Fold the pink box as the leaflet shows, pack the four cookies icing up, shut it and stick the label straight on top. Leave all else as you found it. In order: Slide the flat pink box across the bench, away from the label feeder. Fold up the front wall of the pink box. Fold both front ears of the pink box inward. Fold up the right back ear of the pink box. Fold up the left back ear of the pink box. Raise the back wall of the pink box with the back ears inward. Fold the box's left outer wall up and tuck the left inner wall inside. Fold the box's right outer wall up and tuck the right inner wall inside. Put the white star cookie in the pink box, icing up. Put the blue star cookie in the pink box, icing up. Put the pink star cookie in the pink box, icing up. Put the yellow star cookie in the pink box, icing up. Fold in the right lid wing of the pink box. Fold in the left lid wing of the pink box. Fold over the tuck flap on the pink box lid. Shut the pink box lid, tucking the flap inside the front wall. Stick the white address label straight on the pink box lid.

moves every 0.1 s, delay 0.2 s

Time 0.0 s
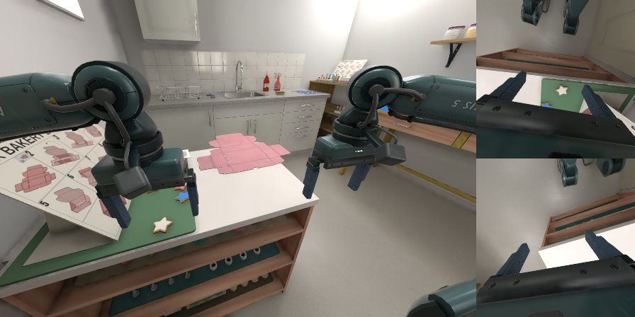C530 R553564321500600501402500479110e618521285 L465563304500600499402500478110e395518278 E487530

hold
R500498500 L500498500
R500493500e500493500 L500493500e500493500
R500486500e500485500 L500486500e500485500
R500480500e500480500 L500480500e500479500
R500475500e500478500 L500475500e501477500
R500474500e499477500 L500473500e501477500
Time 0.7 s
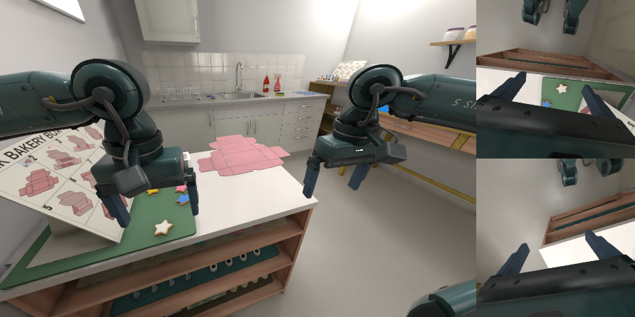C530 R553563321500600501402501479110e618520285 L465563304500600499402500478110e395518278 E487530

R500477500e500478500 L500477500e500479500
R500479500e500479500 L500480500e500479500
R500480500e500479500 L500480500e500479500
R500479500e500479500 L500479500e500479500
R500479500e500479500 L500479500e500479500
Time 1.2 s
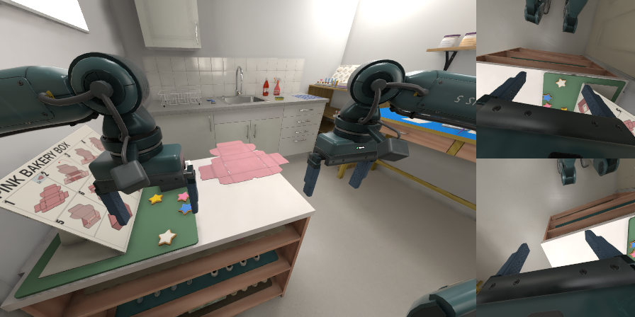C530 R553562321500600500402500479110e618520285 L465561304500600499402500478110e396518278 E487530

R500479500e500479500 L500479500e500479500
R500480500e500479500 L500480500e500480500
R500481500e500480500 L500481500e500480500
R500481500e500480500 L500481500e500480500
R500484500e501481500 L500484500e499481500
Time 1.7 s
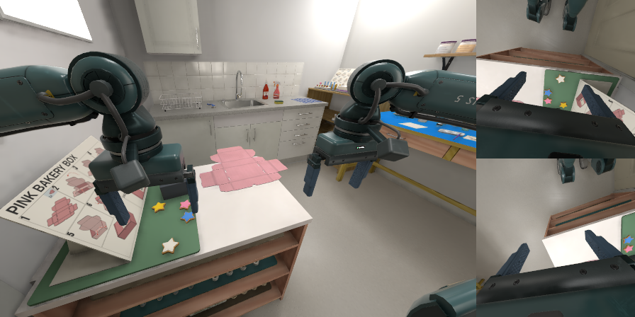C530 R553562321500600501402501479110e618520285 L465562304500600499402500478110e396518278 E487530

R500490500e501486500 L500490500e499487501
hold
hold
hold
hold
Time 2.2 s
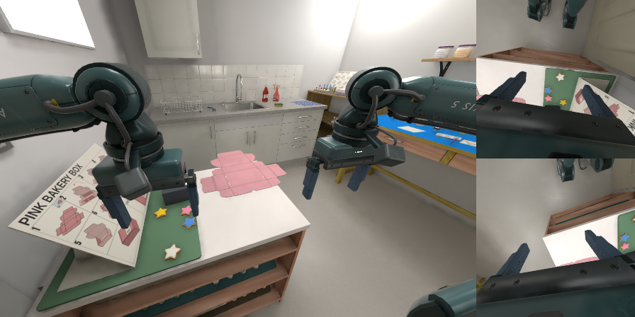C530 R553564321500600500402500479110e618521285 L465564304500600499402500478110e395519278 E487530

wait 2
B501497501
B502493502
B504488502
L501500500 B506484503
B507480504
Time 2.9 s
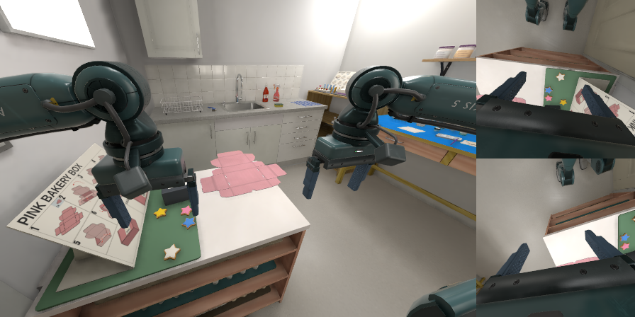C530 R553564321500600501402501479110e619521286 L465563304500600499402500478110e396519279 E487530

B508477505
B509473506
B510470506
B510468507
B511466507
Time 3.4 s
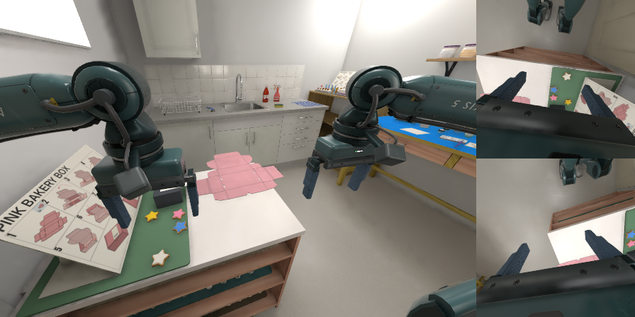C530 R553564321500600501402501479110e619521286 L465563304500600499402500478110e396519278 E487530

B512464508
B513463508
B513462508
B513462508
B513462508
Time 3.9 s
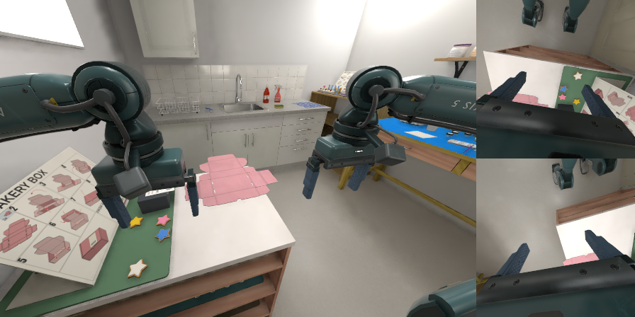C530 R553564321500600501402500479110e620521287 L465563304500600499402500478110e397519279 E487530

B513462508
B513463508
B512465508
B511467507
B510470506
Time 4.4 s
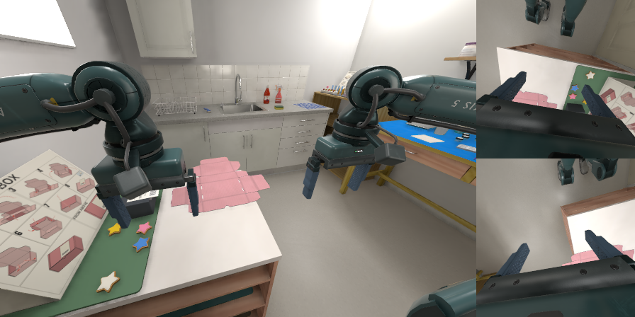C530 R553564321500600500402500479110e618521285 L465563304500600499402500478110e395519278 E487530

B509473506
B508475505
B507479504
B506483504
B505487503
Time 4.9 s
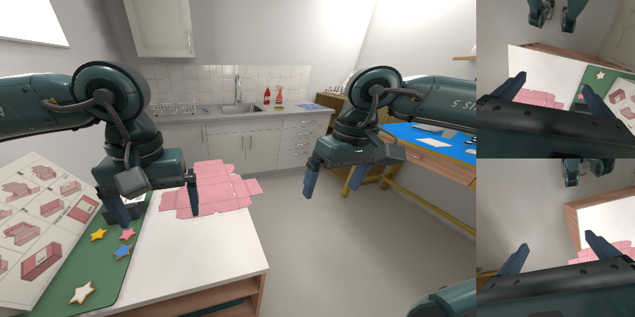C530 R553564321500600500402500479110e619521286 L465563304500600499402500478110e396519279 E487530

B503491502
B502495501
hold
hold
hold
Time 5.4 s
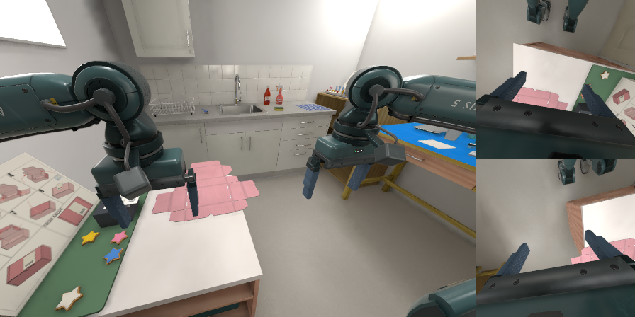C530 R553564321500600500402500479110e618521285 L465563304500600499402500478110e395519278 E487530

hold
hold
E508506
E530522
E556541
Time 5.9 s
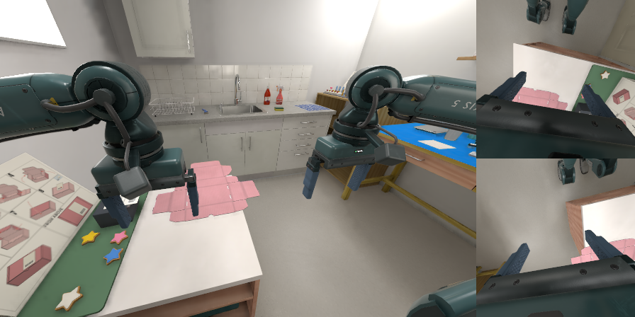C531 R553564321500600501402500479110e619520285 L466563304500600499402500479110e396518279 E488531

E571551
E563545
hold
hold
hold
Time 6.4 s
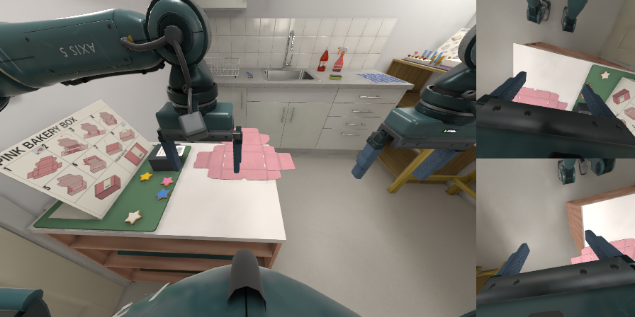C543 R577560303501600500400500508110e629516250 L488559312500600499400500508110e414515308 E504543

hold
hold
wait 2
R492512517501510501475 L499512517501490499476
R484525534502519502460 L498524533502481497460
R480531543503523502460 L497530541502477496460
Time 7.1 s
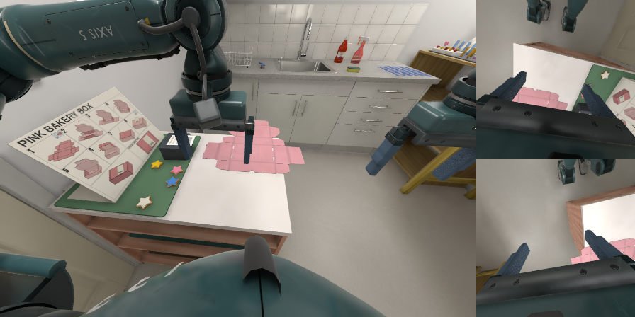C543 R578560303500600501401500512110e629516250 L490559313500600500400500509110e415515311 E506543

R481530542503523502460e484492533 L497529541503477496460
R482529541504523503460e481493534 L497528539504477497460
R481529542504523503460 L497528540504477497460
R481530542504524502460 L497529540503477497460
R481530542503524502460 L498529540503477496460
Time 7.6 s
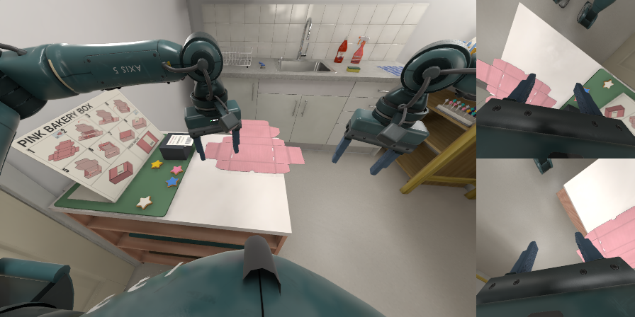C543 R568575324497600506414495551065e620512268 L488575334505600506406506467067e413524312 E506543

R481531541504523503460 L498530540503477496460
R482532541504523503460 L497531540503477497460e507513505
R482532541504523502466 L497532540503477497465e510514506
R482532541504523502500 L497532540504477497500e511516506
R482533540504522503500 L496533540504477496500e514517507
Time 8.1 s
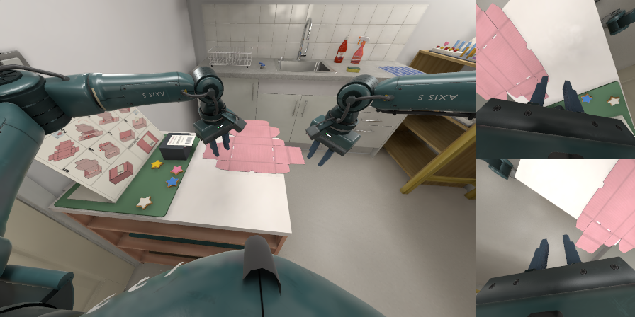C543 R558592346497599513444488582020e606516287 L487591356506599513429514431022e417532315 E506543

R482534540503522503500 L497534541503477496500
R483534540503523502500 L497534541503478496500
R483533540504523502500 L497533539503478497500
R484533537504521502500 L497533537503478497500
R485532533503519502500 L498532533503480497500
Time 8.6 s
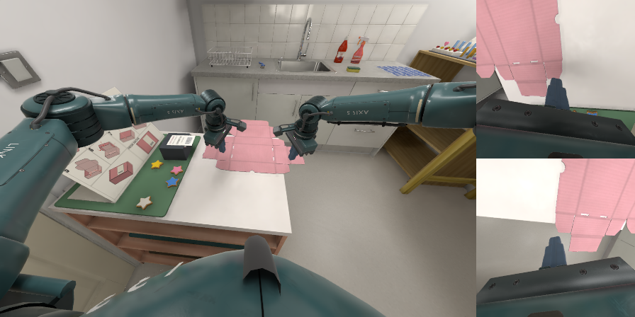C543 R549610367499598518482482597000e588529302 L485610377505598521464521409000e427543319 E506543

R489531525502514501500 L499531525503486498500
R493527516502509501500 L500527516502491498500
R497516507 L500517507
R499506502
hold
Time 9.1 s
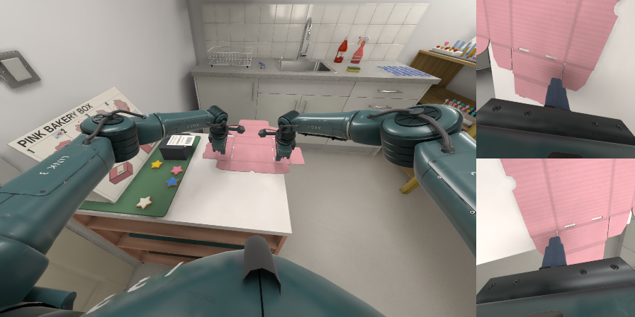C543 R543625380502598521507478597000e575542307 L483625390502597525490525404000e437552320 E506543

R500500500
R500501500 L500501500
R498506500501500500500 L498508501501500500500
R495512500503500500500 L496515501503500500500
R494514500503500499500 L496517500503500500500
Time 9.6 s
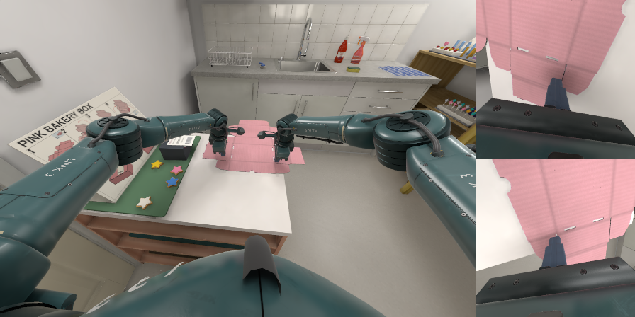C543 R542627381502597523508477597000e574544307 L483627391502596526491526404000e437553320 E506543

R496513500502500499500 L497515500502500500500
R498511500502500500500 L498512500502500500500
R500509500502500500500 L500509500502500500500
R500506499 L500506500
hold
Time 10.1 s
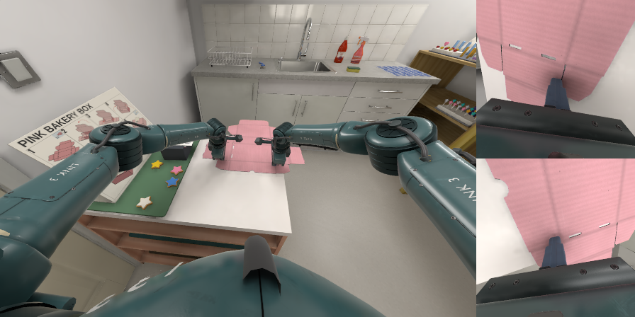C543 R541633382502596528508472596000e572547308 L482634392502595531491531405000e436557319 E506543

L500505499
hold
hold
R498505495496500501500 L500504494496500500500
R496505489493500501500 L500504489493500500500
R495504483490500501500 L499504483490500501500
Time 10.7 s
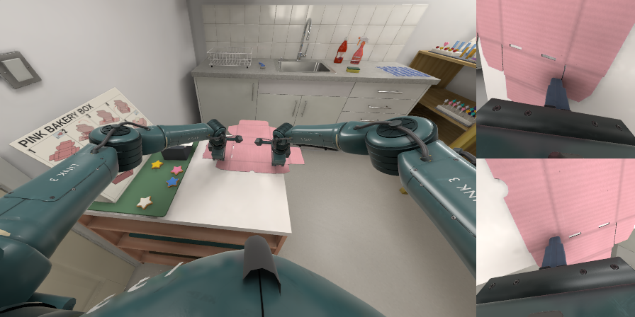C543 R541633382503596528508472596000e572546308 L482634392503595531492531405000e436557319 E506543

R495504478488500501500 L500504478488500501500
R496504475487501502500 L500504475487501501500
R496504474486500502500 L500504474486501501500
R497504483490500501500 L500504482490500500500
R499503493
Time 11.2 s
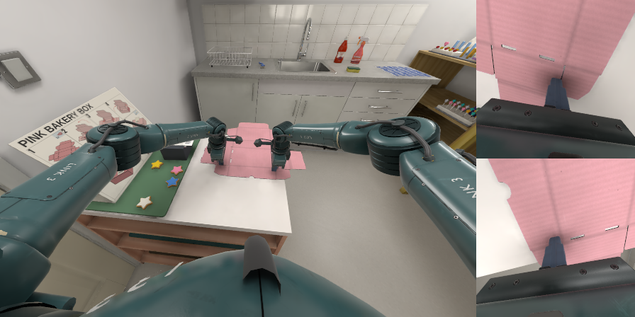C543 R539633370501600507509493599000e573547308 L481634380501599511491511401000e436556319 E506543

hold
hold
R499503491498500501500 L500504491496500501500
R498503483497500501500 L499504482493500501500
R498503477497500500500 L499504476494500500500
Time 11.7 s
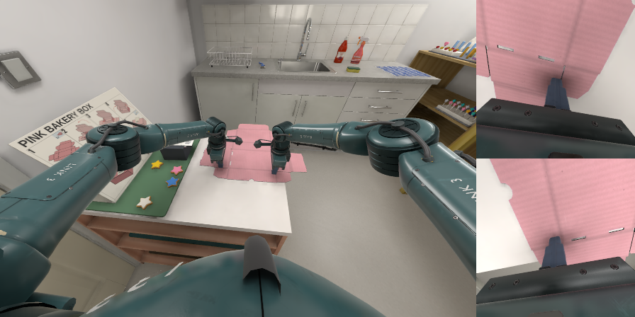C543 R539633368501600504509496599000e573547308 L481634379501600507491507401000e436556319 E506543

R498503474 L499504473496500500500
R498503471 L499504471
R498503469 L499504469
R498503469 L499504469
R498503469 L498504469499501500500
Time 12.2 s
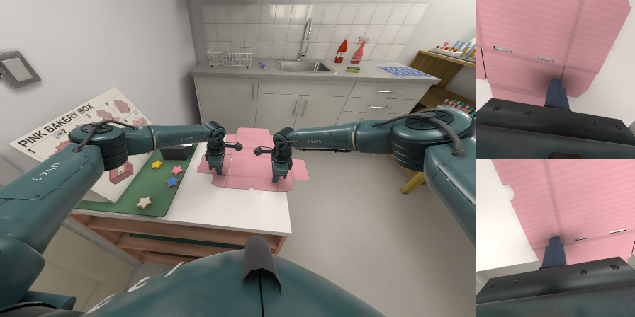C543 R538633354500600501510499600000e582541305 L480634364500600501491501400000e426555318 E506543

R498503470 L498504469
R499503469 L498504469
R499503469e516501494 L498504469e486495496
R499503469e517506493 L498504469
R499503469499501500500e513500494 L499504469
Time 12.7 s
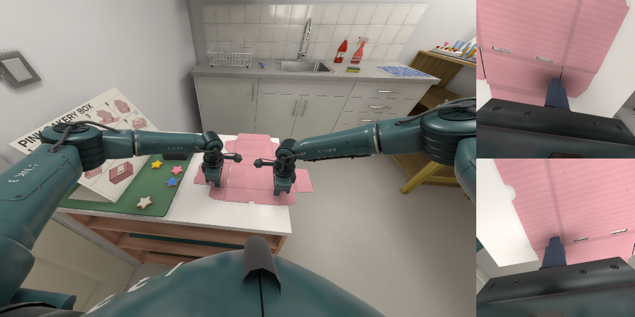C543 R537633338500600501510499600000e589537303 L479634349500600501490501400000e418552316 E506543

R498503469 L498504469
R498503469 L498504469
R498503469e508503496 L498504469499501500500
R499503470e510508495 L498504469
R499503471e510508495 L498504470
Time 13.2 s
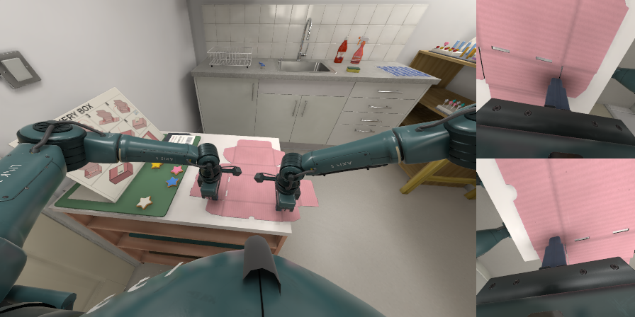C543 R536633322500600500510500599000e594536300 L479634333500600501490501401000e412551313 E506543

R499503473e506503497 L498504472
R498502477 L498504476
R499498486 L499500485
R498493497500500501500 L501496492
R493491510501501504500 L505493494
